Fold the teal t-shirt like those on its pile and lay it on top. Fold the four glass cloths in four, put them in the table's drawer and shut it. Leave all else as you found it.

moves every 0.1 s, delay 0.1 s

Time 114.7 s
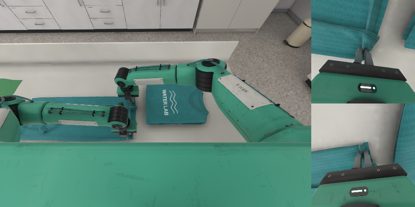C560 R457672351500600500600500500008e545590330 L460672302500600500600500500009e369601297 E500560

R506488501 L506489500
R510481502 L510481501
R514476502 L512476502
R516474503 L516475504499500500500
R518476505 L519477505
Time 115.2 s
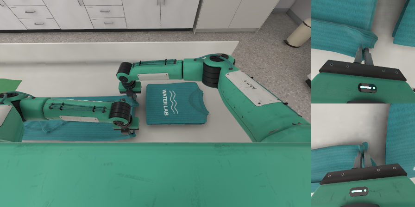C561 R462663352500600500600500500008e550586331 L464663303500600500600500500009e371600300 E500560

R521480506500500500500e519486505 L521480507
R522483506 L522483507
R523487506 L523487507e523498518
R525489507 L525490507e524498518
R527491508 L527492507
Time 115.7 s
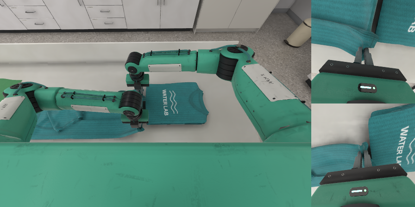C561 R474654356500600500600500500008e562579334 L476654307500600499600500500009e382599310 E500560

R528492508 L528492508
R528493508 L528493509
R528494508 L528495508
R528497508 L527497508
R528498507e521495497 L527498508501500500500
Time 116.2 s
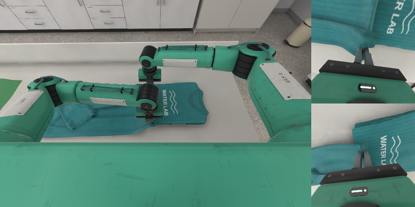C561 R489651361500600500600500500008e575577333 L491651312500600499600500500009e397600318 E500560

R527499507 L527498508
R527499508 L527499508
R527499508 L527499508
R527499507 L527499508e526497507
R527499507 L527500508
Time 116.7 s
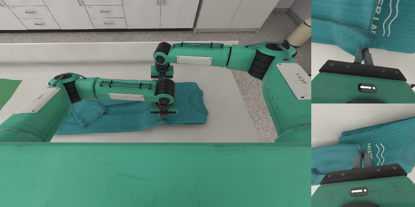C561 R504650366500600500600500500008e587575330 L505650317500600499600500500009e412602322 E500560

R526499507 L526500507
R521500506 L521499505
R514499504 L514499504
R506499501 L506499501
hold
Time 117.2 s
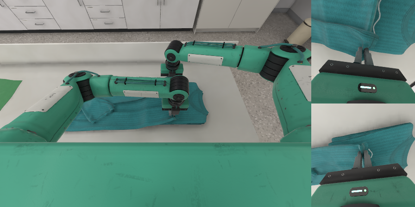C561 R515651369500600500600500500008e596574327 L517651320500600500600500500009e424601325 E500560

R499499499 L499499499
hold
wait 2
L499500499
L498500499
hold
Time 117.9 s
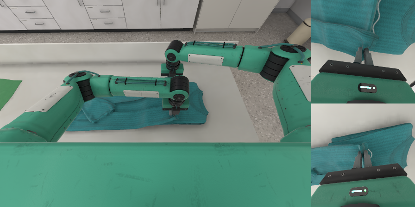C561 R515651369500600500600500500008e596574327 L517651320500600500600500500009e424601325 E500560

hold
hold
R505500501 L504500502
R510500504 L510500504
R515501506e506498498 L516501506
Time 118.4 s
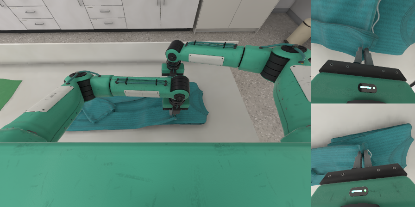C561 R516651370500600500600500500008e597574327 L517651321500600500600500501009e425601325 E500560

R519502507e508498497 L519502508
R520503507e509500496 L520503507
R519504506 L519504506
R519505504 L519506505
R519506503 L519507503
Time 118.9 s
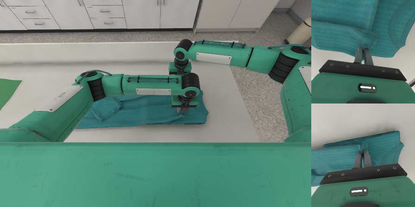C561 R526653374500600500600500500008e602573324 L528653325500600500600500500009e434601325 E500560

R519508503 L519508502
R519509502 L519509502e519499498
R519510500 L518510501
R518511499 L518511500
R517511497 L517512497
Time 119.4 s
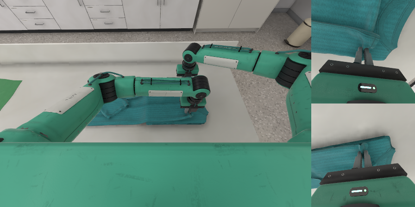C561 R537659376499600500600501500008e608575321 L539659327500600499600500500009e445602324 E500560

R517510495 L516510495
R513508495500500499500 L513508495
R509506495 L509507495
L505507496
R503505498
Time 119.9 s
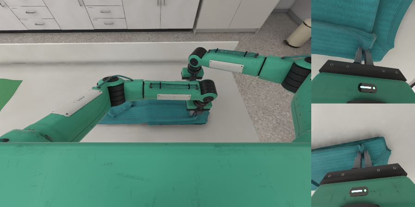C560 R545663375500600501600500500008e613577318 L547662326499600500600501501009e454604322 E500560

hold
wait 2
L502505497
R503504498 L502504497
R503503497 L502503498
hold
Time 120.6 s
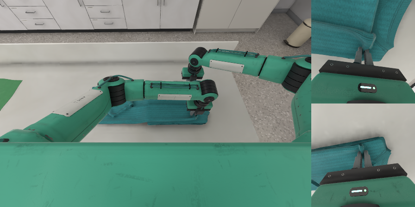C560 R545662375499600501600501500008e614577317 L547662326499600501600501500009e455604322 E500560

R501503498 L501502498
L500502498
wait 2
R502502498499500499510 L500502498500500499505
R502502498499500499506 L501501498
R503501498500500500508 L502501498499500500510
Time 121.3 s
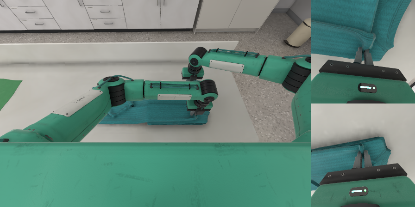C560 R545662374500600500600500500011e613577317 L547662325500600501600500500009e454604322 E500560

R503500498 L502500499
R502501498500500499505 L502500499500500499505
R502500499 L502501499500500499500
R501500499500500500505 L502500499500500500506
R502500499
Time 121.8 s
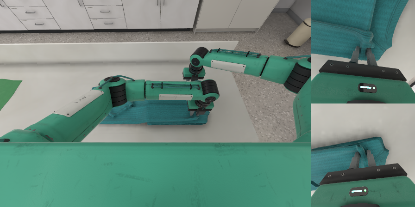C560 R546662374500600500600500501024e614577316 L548662325500600500600500500024e455604321 E500560

R502500498500500500506 L502500499500500500505
R502500499 L502500499
R502500499499500499505 L502500499500500499505
R502500499 L502499499
R501500499500500500505 L502500499500500500506
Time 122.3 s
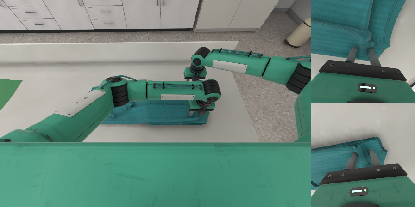C561 R548662374500600500600500500040e615577316 L550662325500600500600500500039e457603321 E500560

R502500499 L502500499
R502499499 L502500499
L501499499500500499497
R500500499
L499500499
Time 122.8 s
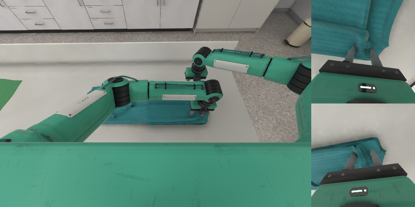C561 R549662374499600500600501500046e616577315 L551662325500600500600500500043e458603320 E500560

hold
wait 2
L499500499500500500503
hold
L500500499500500500497
hold
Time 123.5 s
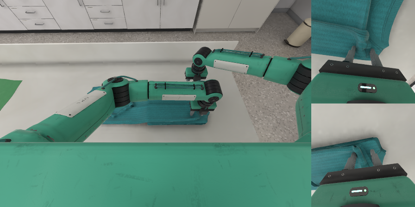C561 R549662374499600500600501500046e616577315 L551662325500600500600500500046e458603320 E500560

hold
hold
hold
R499495499500500499500 L499494499
R499489499 L499488499
R499482499 L499483499500500499503
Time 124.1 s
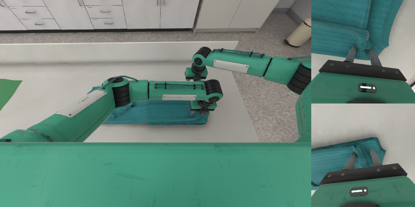C561 R549662374500600500600500500045e616576315 L551661325499600500600501500043e458603320 E500560

R499478499 L499481499
R499481499500500499500 L499483500
R499488499 L499488500
R499493499 L499494499
hold
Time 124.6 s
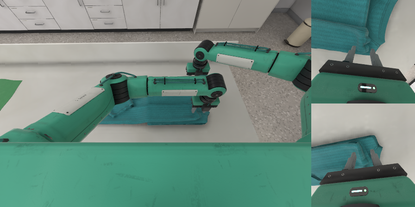C561 R549653374501600500600499500045e617573315 L551653325500600500600500500046e458600322 E500560

L499499499
hold
hold
L499499499
R498500499
R497500499
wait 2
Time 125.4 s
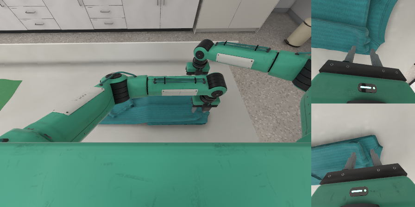C561 R549653374501600500600499500045e617573315 L551652325500600500600500500046e458600322 E500560

hold
R498499499501496500500 L497499499500504500500
R496499499501492500500 L495499499500508500497
R494499499500489500500 L493500498500511500500
R492499499500486500497 L492500498500514500500
R492499499500485500500 L492500499500515500500
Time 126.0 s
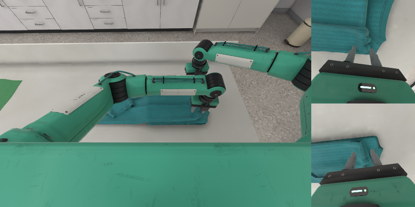C561 R548653374501600500600499509045e616573315 L550652325500600500600500492043e456600323 E500560

R493500499500485500500e494497505 L492500499501516500500
R493500499500484500500 L492500499501516500500
R492499498500484500500 L491500499500515500500e493494505
R492500498500485500500 L491500498499515500500e493494505
R492500499500485500500 L492499498500516500497
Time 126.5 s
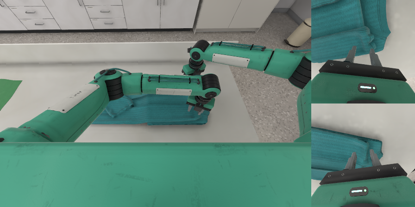C561 R543653374500600500592500540042e614572317 L545653325500600500592500460043e452597325 E500560

R493499499500484500500 L492499499500516500500
R493499499500484500500 L491500498500515500500
R492500499500485499500 L491500498500515500500
R492500499500485499497 L492500499500515500500
R492499499500485500500 L492500499500515500500
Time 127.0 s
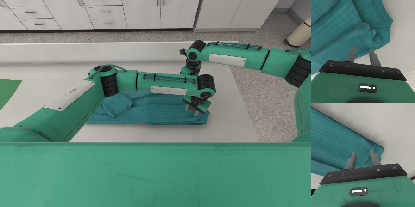C561 R540654374501600500575499566042e611572319 L541653324500600500576500435040e448595327 E500560

R493499498500485500500 L492500498500516500500
R493500498500484500500e494498504 L492500498500516500500
R492500499500484500500 L491500499500515500500
R492499499500485500500 L491500499500515500500
R492500499500485500500 L491500499500515500497
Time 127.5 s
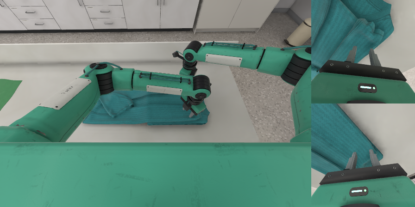C561 R536654373500600500552500585039e609572321 L537654324500600500553500415040e444593328 E500560

R493500499500485500500 L492499498500515500500
R493499499500485500497 L492499498500516500500
R492499499500484500500 L491500499500516500500e494493504
R492500499500484500500 L491500499500515500500e494492504
R492500499500485500500 L492500498500515500500
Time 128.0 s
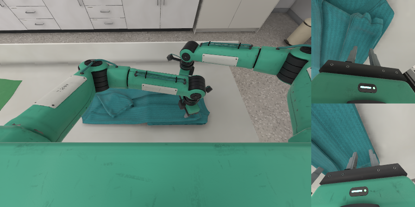C561 R532654373500600500525500597036e606572322 L533654324500600500525500403037e440590330 E500560

R492499499500485500500 L492500498500515500500
R494499498500488500500e495498503 L493500499500512500500
R496499499500492500500e495498503 L495499499500508500500
hold
R499500498500499500500 L499499499500501500500
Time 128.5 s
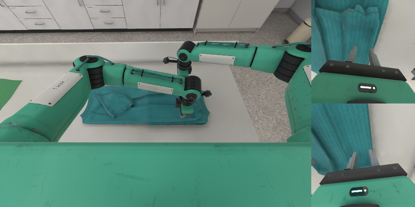C561 R529654373500600500500500600036e604571324 L529655323500600500501500400037e437588331 E500560

hold
R499499499
L499500499
R499502499 L499503499
R499506499 L499506499
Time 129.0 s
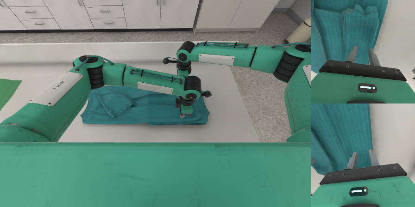C561 R529655373500600500500500600036e604571324 L529655323500600500500500400037e437588331 E500560

R499510499 L499510499
R499512499 L499512499
R499510500 L499510499
R499506500 L499506499
R499503499 L499503499
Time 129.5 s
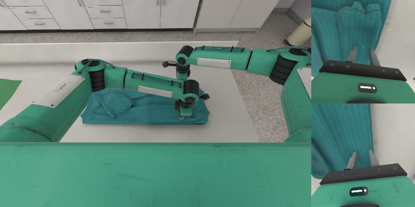C561 R529661373500600500500500600036e603574324 L529660323500600500500500400037e437591330 E500560

hold
L499499499500500500497
hold
hold
hold
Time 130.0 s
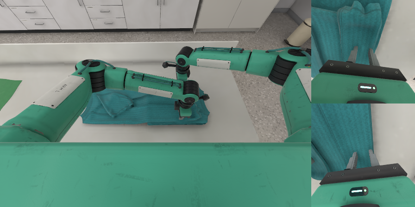C561 R529661373500600500500500600036e602575324 L529661323500600500500500400034e437591330 E500560

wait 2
R500500499 L500500499
R500501499 L500501499500500500503
R499502499 L499502499
R499502499 L499502499501500500497
R499502499 L499502499
hold
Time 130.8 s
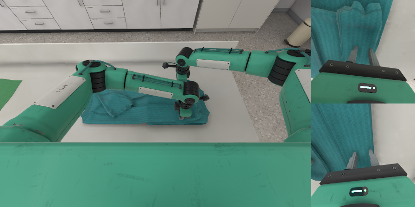C561 R529662373500600500500500600036e602576324 L529662323500600500500500400034e438592329 E500560

hold
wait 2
L499501499500500500503
R499501499
hold
L499502499
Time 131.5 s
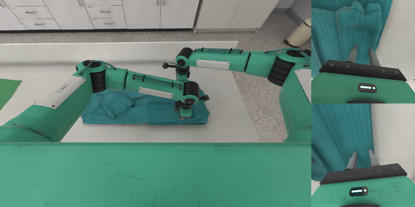C560 R529663373500600500500500600036e602576324 L529662324500600501500501400037e438592330 E500560

hold
hold
L499501499
R499502499
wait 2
R499501499500500500496 L499502499499500499495
R499501498 L499502500
R500501497500500500491 L498501501500500500492
R500502497 L499501502
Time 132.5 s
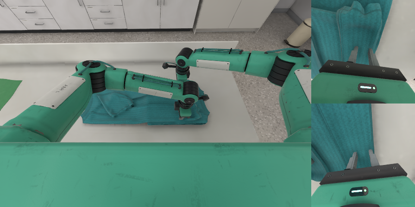C560 R529663373500600500499500600036e602576324 L529662324500600500500500400032e438592330 E500560

R499502496500500500490 L499501502500500500496
R499501496 L499502502
R500501496500500500490 L499502502500499500496
R500502496 L498501503
R499501497500500500497 L499501502501500500495
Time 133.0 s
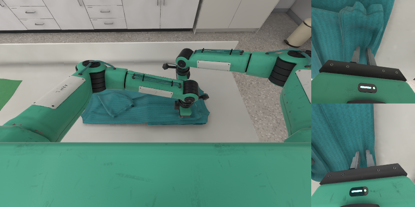C560 R529663372500600501500499600019e603576324 L529662325500600500500500400021e438592330 E500560

R499501496 L499501503
R500502496500500500496 L499502502500500500496
R500502496 L499502502
R499502496499500500497 L499501502500500500497
R499502496 L499501503
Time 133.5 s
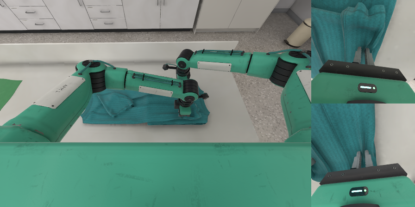C560 R529663371500600501500499600013e604576323 L529662326500600500500500400012e438592330 E500560

R500501496500500499497 L499502502500500500497
R500502495 L499501502
R499502496500500500495 L499501502
hold
L499502501501499500495
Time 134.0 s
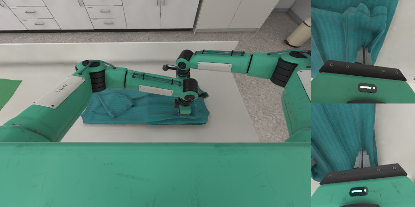C560 R529663370500600501500499600002e604576323 L529662327500600500500500400003e438592330 E500560

hold
hold
hold
R499497498499500497500 L498497501500500497500
R499492498499500495500 L498493501500500495500
R498487498499500492500 L498488500500501492500
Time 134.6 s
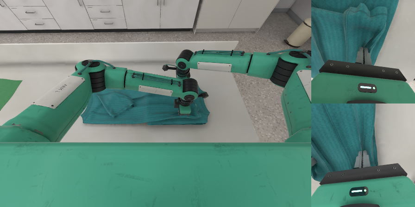C560 R529662370501600501500499600002e603576323 L529662327501600500501500400002e436592330 E500560

R498482498499500490500 L498483499500501490500
R498480499500500489500 L498481498500500489500
R499480499500500488500 L498481498500500488500
R499480499499500486500 L499481499500500487500
R499480500500500486500 L499482500500500486500
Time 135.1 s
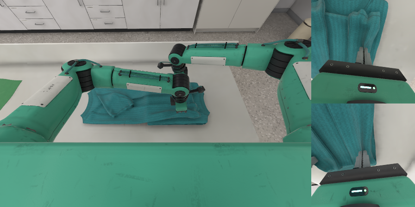C561 R529654369519598500500500600002e597570328 L529653327520598500500500400002e425591329 E500560

R499485499500500488500 L499485499500500488500
R499490498500500491500 L499489499500500492500
R500494499 L500494499500500496500
hold
hold
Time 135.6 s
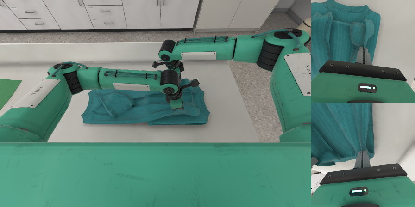C561 R529647369538593500500501600002e589565331 L529646327537593500500500400002e415593327 E500560

R500499499
hold
hold
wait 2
R498496500500500499500 L499496498500500499500
R496491500e493494503 L497491497
